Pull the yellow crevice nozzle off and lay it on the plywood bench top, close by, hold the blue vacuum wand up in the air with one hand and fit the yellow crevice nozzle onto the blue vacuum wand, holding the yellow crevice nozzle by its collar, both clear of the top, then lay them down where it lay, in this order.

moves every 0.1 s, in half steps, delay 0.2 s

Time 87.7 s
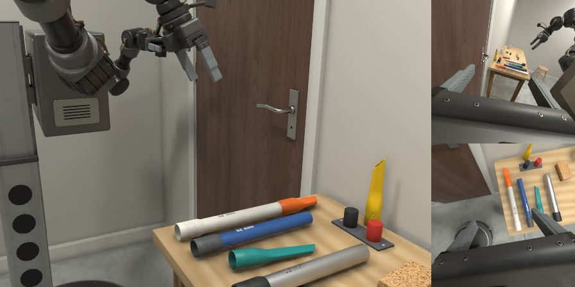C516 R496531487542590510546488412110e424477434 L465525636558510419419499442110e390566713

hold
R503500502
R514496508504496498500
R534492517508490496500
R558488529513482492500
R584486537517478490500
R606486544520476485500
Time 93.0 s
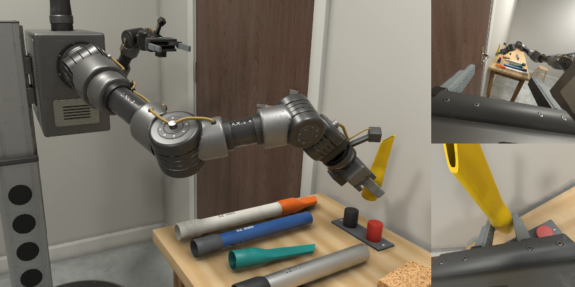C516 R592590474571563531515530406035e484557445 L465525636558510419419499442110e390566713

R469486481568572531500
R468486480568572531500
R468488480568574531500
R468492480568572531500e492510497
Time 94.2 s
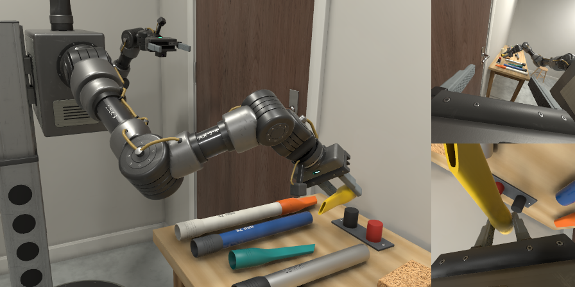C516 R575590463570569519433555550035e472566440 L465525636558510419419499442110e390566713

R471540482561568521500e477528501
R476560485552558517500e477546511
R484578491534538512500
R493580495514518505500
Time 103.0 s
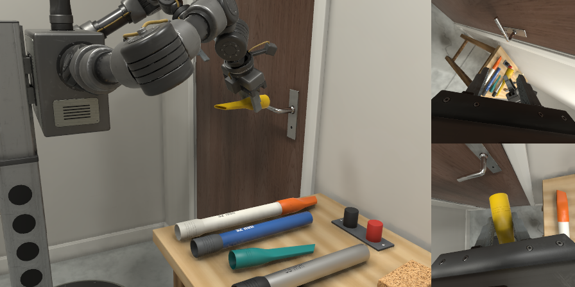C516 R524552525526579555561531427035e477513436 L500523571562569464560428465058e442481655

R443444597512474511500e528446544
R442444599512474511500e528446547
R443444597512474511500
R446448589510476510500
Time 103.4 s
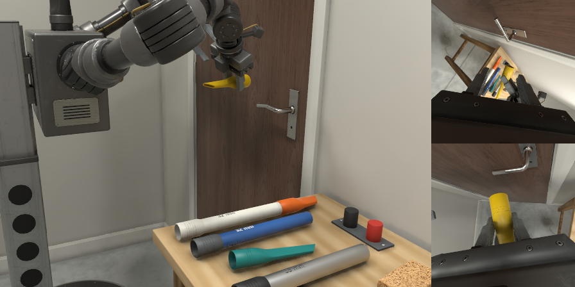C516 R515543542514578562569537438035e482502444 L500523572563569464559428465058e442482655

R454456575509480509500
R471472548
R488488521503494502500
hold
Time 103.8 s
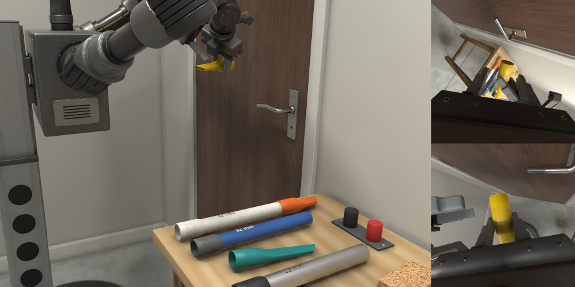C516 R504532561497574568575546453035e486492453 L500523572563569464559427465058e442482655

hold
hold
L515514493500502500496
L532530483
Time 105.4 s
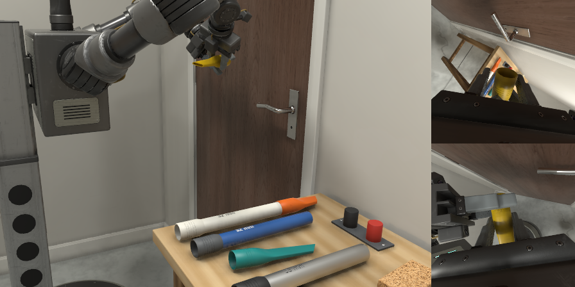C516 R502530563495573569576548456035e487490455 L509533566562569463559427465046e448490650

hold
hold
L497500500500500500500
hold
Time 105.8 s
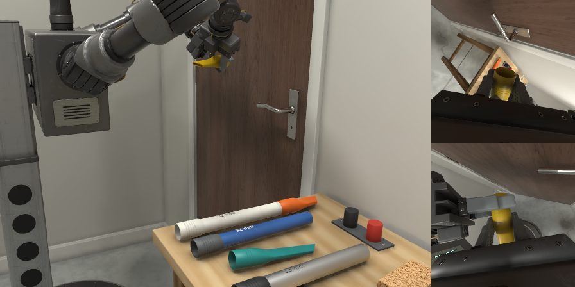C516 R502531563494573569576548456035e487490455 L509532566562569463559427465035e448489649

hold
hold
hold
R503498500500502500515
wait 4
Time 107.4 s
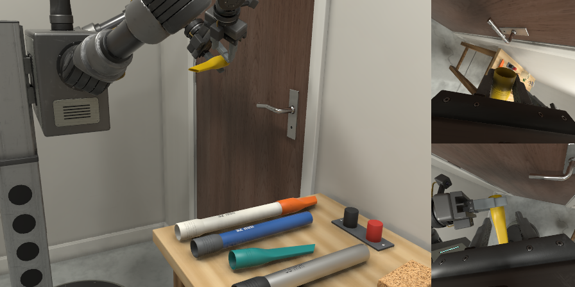C516 R506522556496573568576547454050e483490451 L509533568562569464552429452035e447488650

R530582406490516486500 L499500539578564467500
R530584406490516486500 L498500540578566467500
R529584408490516486500 L499500543578568470500
R529584408492516487500 L500500542578568472500
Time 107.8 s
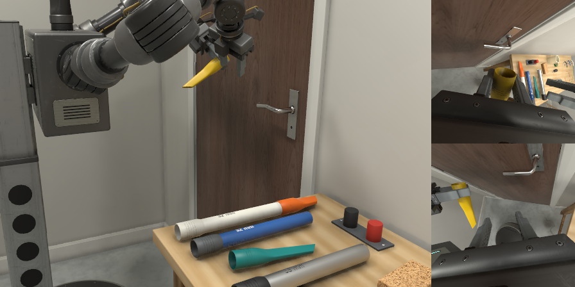C516 R513533536509576565574538445050e478501441 L509533576565571475503464407035e443480650

R530584406490516486500 L500500542581566476500e471460496
R531582404490518486500 L499500539581566479500
R530582406490518486500 L498500540582564482500
R529580408492516487500e453596476 L498500540582564485500
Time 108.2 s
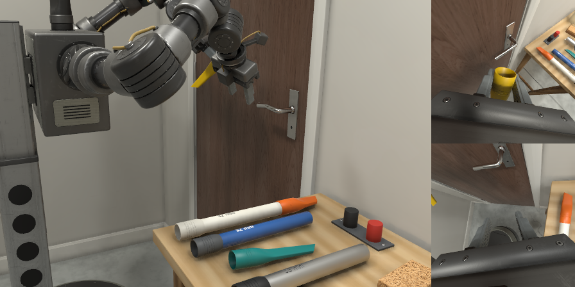C516 R519549519523577559571529436050e473520433 L509533584568571482458518411035e438473651

R529582408492516487500e441580476 L497500542584564486500
R529582403489518487500e432560474 L498500540585564484500
R529582403490518486500e427548475 L498500538582564485500
R529580403490518486500e420536475 L500498532565552487500
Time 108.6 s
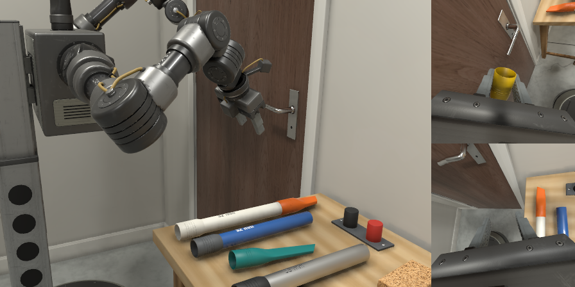C516 R525564501535577553566520427050e465539428 L509533592570571492433562458035e433467649

R529580403490516486500e423536480 L499498519536530494500
R529578403490518486500e430540487
R529580403490518486500e439554496 L500500503503500500500
R528576409492516487500e447556502
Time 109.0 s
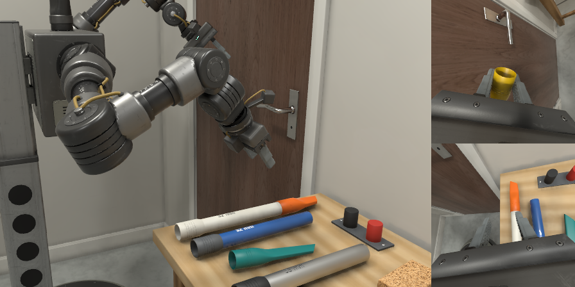C516 R530580483547576544559510420050e451547424 L509533596574567496433574503035e429463648

R526570418492514487500e453550504 L500500500
R520550438495512489500
R509526467
hold
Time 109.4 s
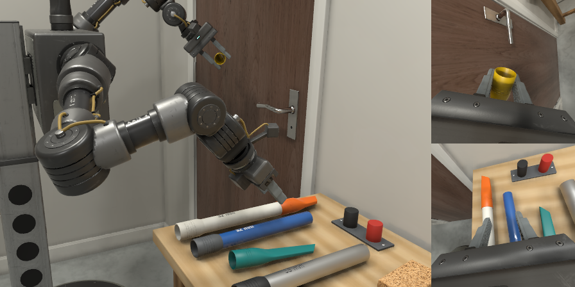C516 R535594466557574536551502414050e441557424 L509533596574567497433574503035e429463648

hold
R502498501498500499500 L500500500
R500504500498500499496
R499524502
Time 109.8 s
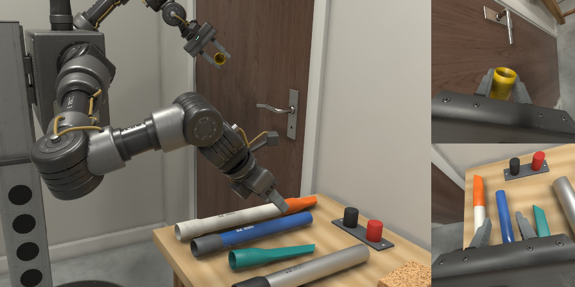C516 R536596464559573534550501413050e438559424 L509533597574567497433574503035e429462647

R495548504
R495564504
R496566502
R497554500
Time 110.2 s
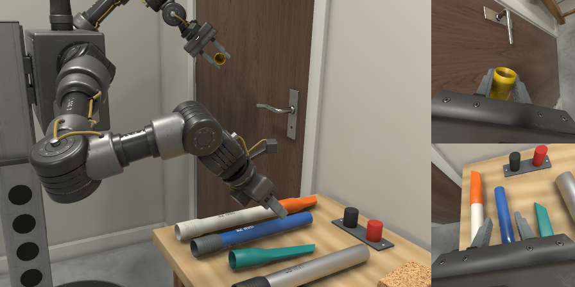C516 R535601464559573534550500413046e437561424 L509533596574567497433574503035e429463647

R499540502
R499522502
hold
hold
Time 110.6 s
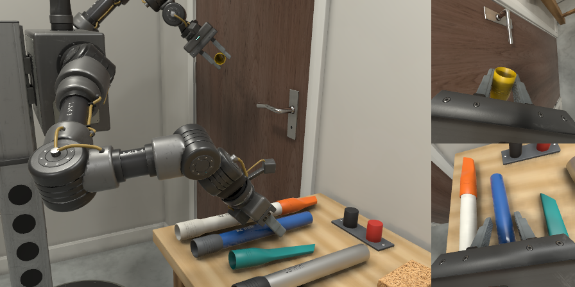C516 R535611464559573534550500413046e435565426 L509533596574567497433574503035e429463647

R500498500500500500460
R500498500500500500460
R500500500500500500460
R500500500500500500468
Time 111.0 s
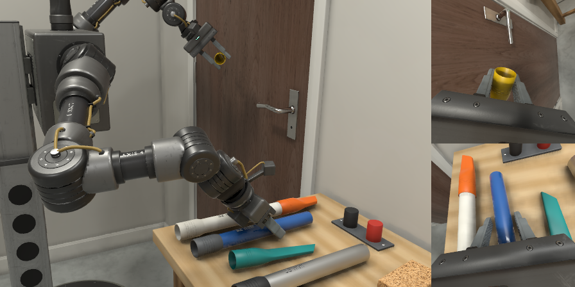C516 R535612464559573534550500413039e435566426 L509533596574567497433574503035e429463647

hold
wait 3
R500466500
R499432502
R497398510500498503500
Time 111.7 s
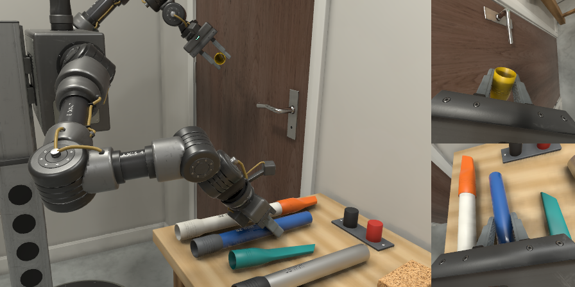C516 R535612464559573534550500413031e435566426 L509533596574567497433574503035e429463647

R492390521500494503500
R486394547503486507500
R476406571504478508500
R471420592506472512500
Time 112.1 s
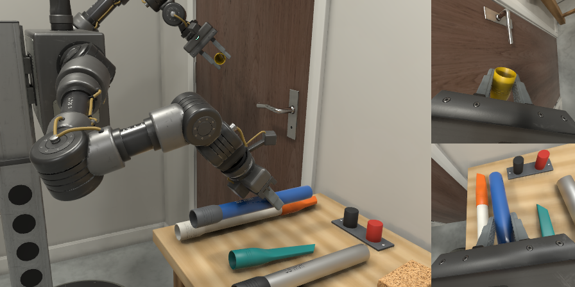C516 R535596466558573535551501414031e438559424 L509533596574567497433574503035e429463647

R465428601508468513500
R464430607508466513500
R462432605508468513500
R462432605508468513500
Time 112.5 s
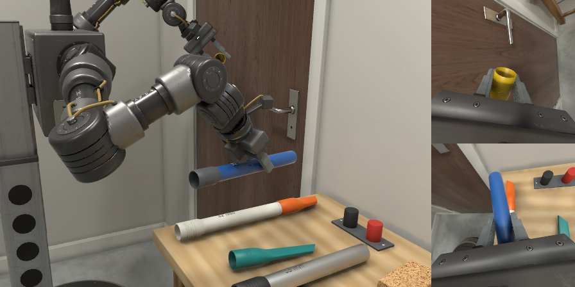C516 R529578483545575548565509425031e447551424 L509533596574567497433574503035e429463647

R463432604508466513500
R463430604509466511500
R463430604509466511500
R460430604510468514500
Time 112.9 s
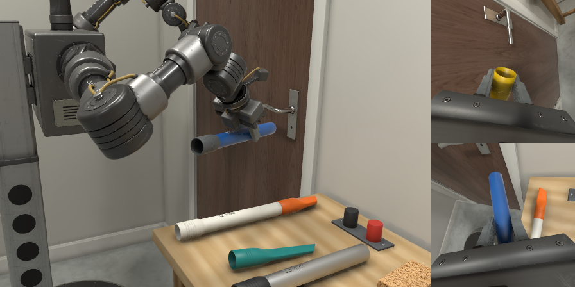C516 R522566503528576559578517440031e459541426 L509533596574567497433574503035e429463647

R460430604510466514500
R460430604508466513500
R462430603509466511500
R463430601508468513500e557430548
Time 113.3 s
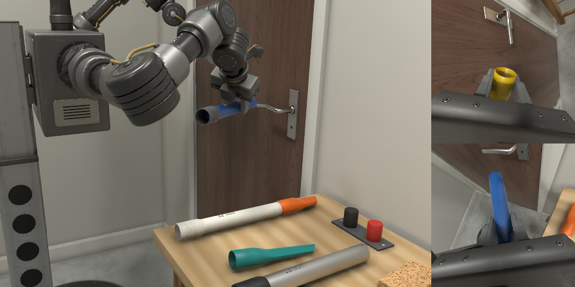C516 R515553522508574567587527459031e470527431 L509533596574567497433574503035e429463647

R461430600510468514500e557436555
R460430602508468513500e556438559
R463432601509468511500
R471444597509474509500
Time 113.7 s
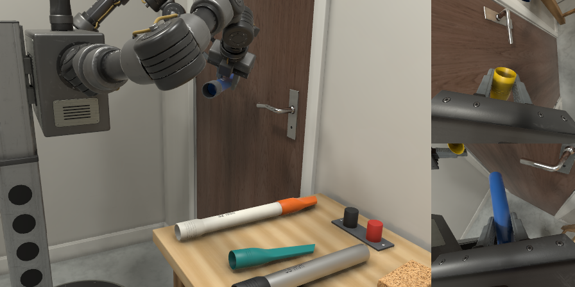C516 R509542539491571570591535477031e481514440 L509533596574567497433574503035e429463647

R481460589505482506500
R491480572
R497492552
R500498527502500501500e507484515
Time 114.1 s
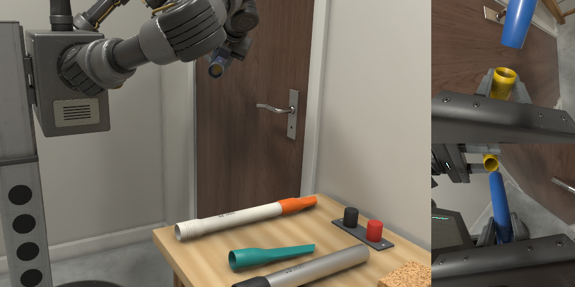C516 R503531559473567570591541495031e490503452 L509533597574567497433574503035e429463647

hold
hold
hold
hold
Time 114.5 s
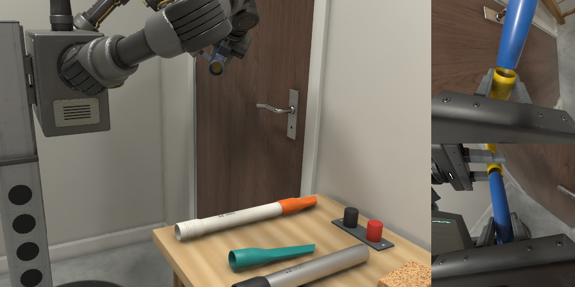C516 R503530564473566570591542496031e493499457 L509533596574567497433574503035e429463647

R499502504 L500500497
R500504507 L499500494
R499504509 L500498490
R500502507 L500498490
R500500507 L499498492
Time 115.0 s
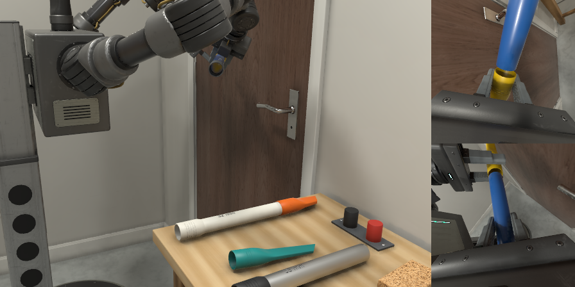C516 R503531565473566570591542496031e493499457 L509533596574567497433574503035e429463647

R501498506 L497500493
R499498504
hold
R500500500500502500500
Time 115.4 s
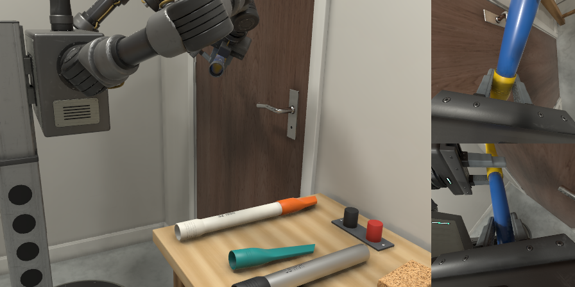C516 R503531566473566570591542496031e494498458 L509533594574567497433574503035e429462645

hold
hold
R501498506 L499500492
R501498513 L499500484
R500498517 L498500479
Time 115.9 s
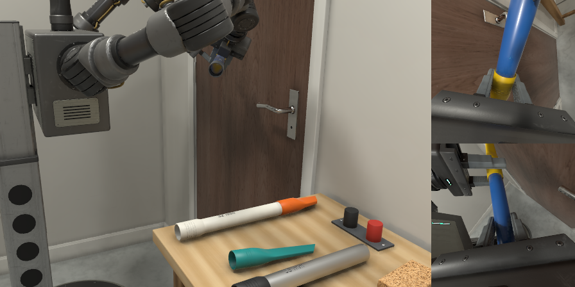C516 R503531566473566570591542496031e494498458 L509533594574567497433574503035e429463645

R500500517 L498500479
R499500519 L497500476
R499498522 L497498473
R499498522 L495498472
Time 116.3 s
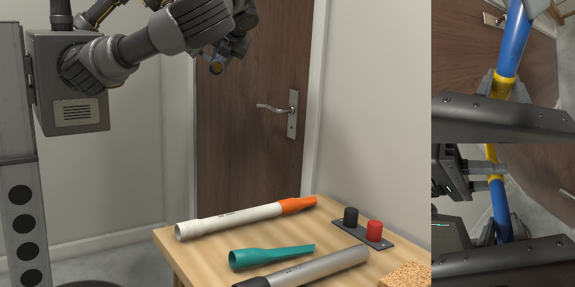C516 R503531568473566570591542495031e495497460 L509533592574567498433574503035e430462643

R499500519 L497498476
R500500514
hold
R499500509 L495500487
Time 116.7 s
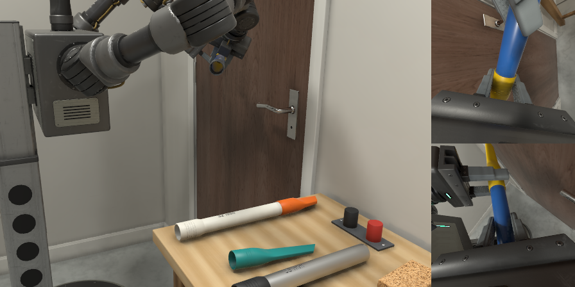C516 R503531570473566570591542495031e495497461 L509533590574567499433574503035e430462640

R498500503 L496500492
R498500499 L496500499
R500498497 L498500503
R500498497 L498500506
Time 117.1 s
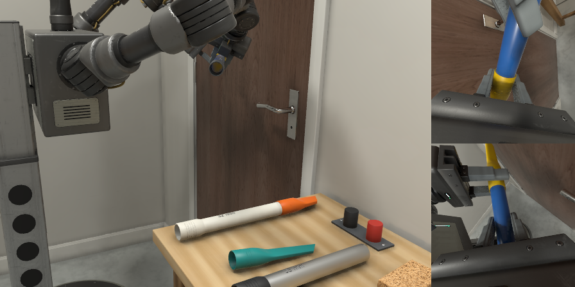C516 R503531569473566570591542496031e495497461 L509533590574567498433574503035e430462641

hold
hold
L500500500
hold
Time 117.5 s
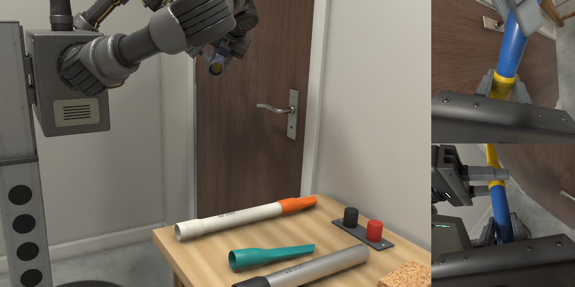C516 R503531569473566570591542496031e495497461 L509533590574567497433574503035e430462641

hold
hold
hold
L499500502
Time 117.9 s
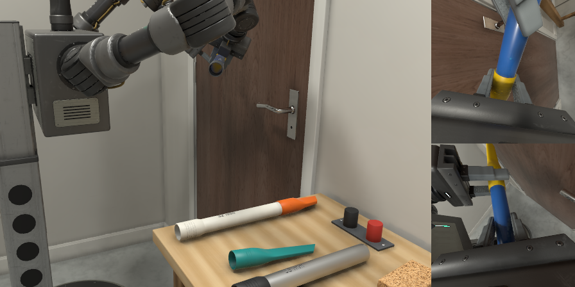C516 R503531569473566570591542495031e495497460 L509533589574567497433574503035e430463641

hold
hold
hold
L500500500500500500525
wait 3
L497498500
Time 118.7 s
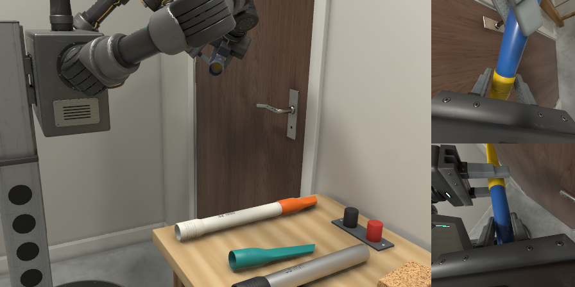C516 R503531569473566570591542495031e495497460 L509533589574567497433574503053e430463641

L479484505
R500498497 L460466511
R497486473 L444450527
R496474443498502499500 L440442543
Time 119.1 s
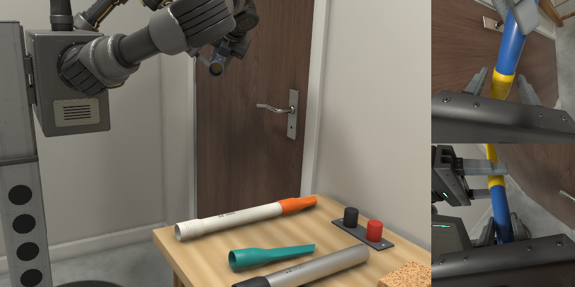C516 R503531569473566570591542495031e495497460 L507532590574567497433574503060e430462642

R499492416498506496500 L445448554
R503526402496512495500 L456458552
R508556395496514495500 L476478534
R510566392495516494500 L491490516
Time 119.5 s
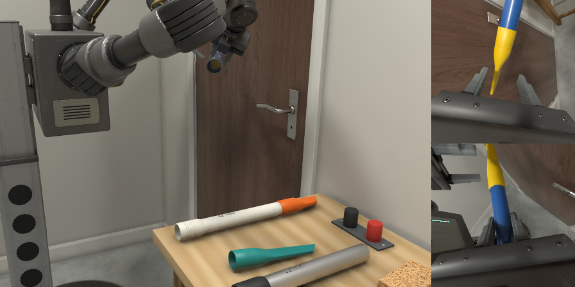C516 R503529558476567571591540493031e490499454 L496522598574567497433574503060e419455650

R509568394493516495500
R508568393493516495500
R506566394495516494500
R506566394493518493500
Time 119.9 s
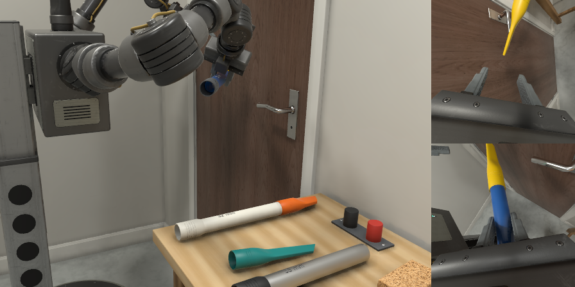C516 R505541538486569571591537482031e480512439 L494520601574567497433574503060e416454655

R511566395493518493500
R515568396493520493500e444582468
R524570397491524491500e441570473
R535572399490530490500e435552474
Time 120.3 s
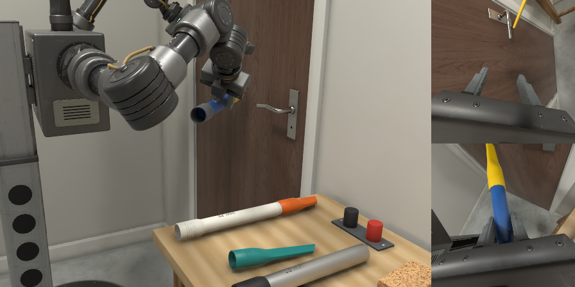C516 R506553518497571570590532471031e470529430 L494520601574567497433574503060e416454655

R544570404488536486500e433544477
R554572403489540485500e433540480
R559570407487542484500e438530483
R562570406487542484500e443526487
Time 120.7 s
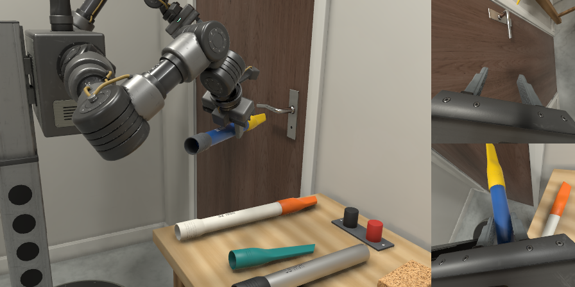C516 R513567499516574565584524452031e458541425 L494520601574567497433574503060e415454655

R563570405487544484500
R561568404489544485500
R557570406489542485500
R555574409489540485500
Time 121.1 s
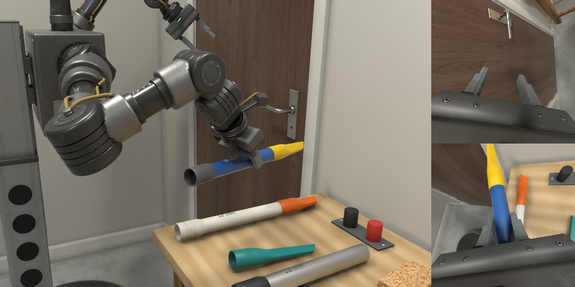C516 R525580481539576552570512429031e446547423 L494520601574567497433574503060e416454655

R544586428490532486500e470560511
R529598452493522490500e474574519
R515594476496512495500e482566519
R506578492
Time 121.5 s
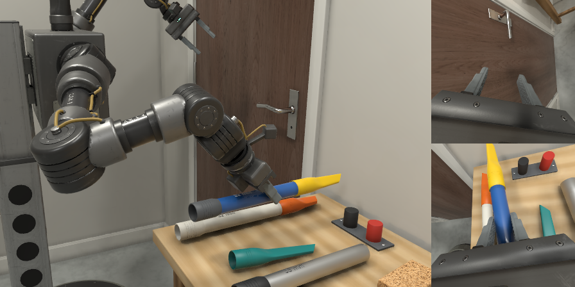C516 R534595466556574536552502415031e439555423 L494520601574567497433574503060e416454655

R501554498
R498538499
R498518499
R500508500
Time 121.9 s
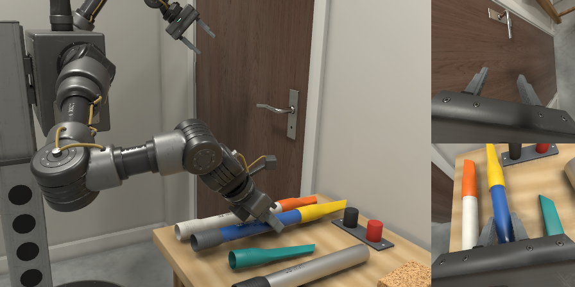C516 R535610464558574534549500413031e436565426 L494520601574567497433574503060e416454655

hold
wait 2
R498500499499500502514
hold
hold
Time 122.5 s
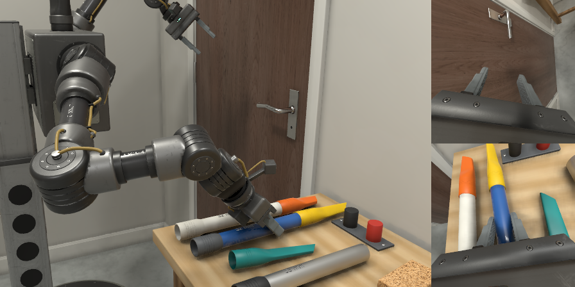C516 R535611464559573534549500413031e435567426 L494520601574567497433574503060e416454655

hold
R499488502
R499464502
R495438504
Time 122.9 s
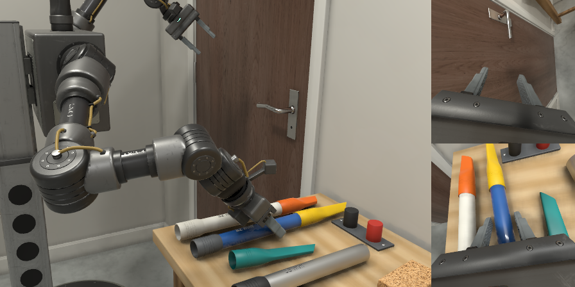C516 R535611464559574533549500413045e436566426 L494520601574567497433574503060e416454655

R483418510
R466414517500500500525
R451418524
R444426527
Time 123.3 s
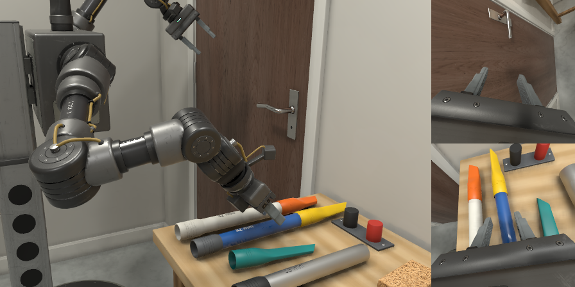C516 R534601465559574533549500413045e436563425 L494520601574567497433574503060e416454655

R448436525e479472488
R462454519e480464486
R479476512
hold
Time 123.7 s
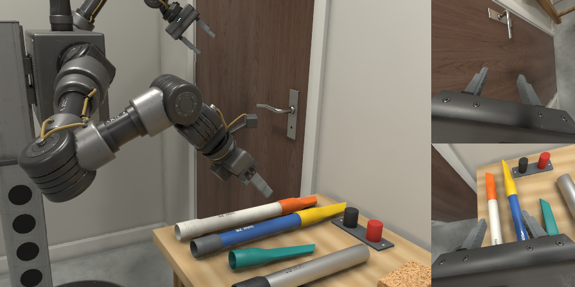C516 R524587469559574533549500413070e433559423 L494520601574567497433574503060e416454655

R500498500
hold
hold
hold
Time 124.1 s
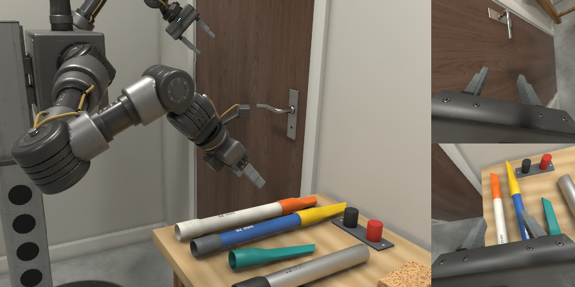C516 R522584470558574533549500413070e432555422 L494520601574567497433574503060e416454655

hold
hold
hold
hold
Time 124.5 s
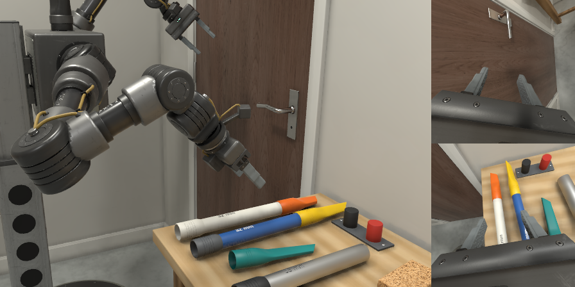C516 R522584470558574533549500413070e432555422 L494520601574567497433574503060e416454655

hold
hold
hold
hold
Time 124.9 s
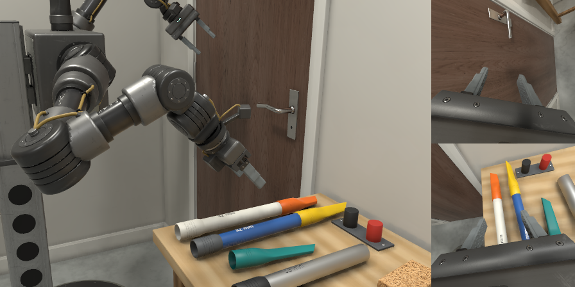C516 R522584470558574533549500413070e432555422 L494520601574567497433574503060e416454655

done
